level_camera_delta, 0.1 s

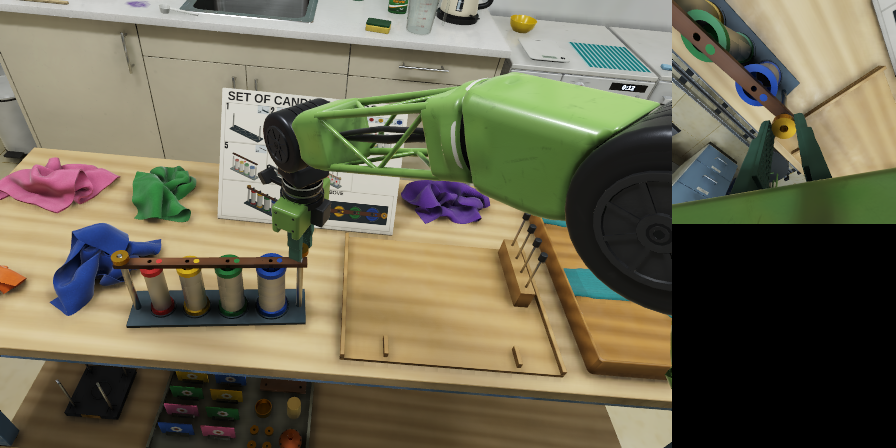R -18 596 559, 0 100 0, 43 0 90, 27. Base. Camera 760, 5 68 73, 100 -8 0

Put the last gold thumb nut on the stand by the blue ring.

R500505500500500500489 B500500500
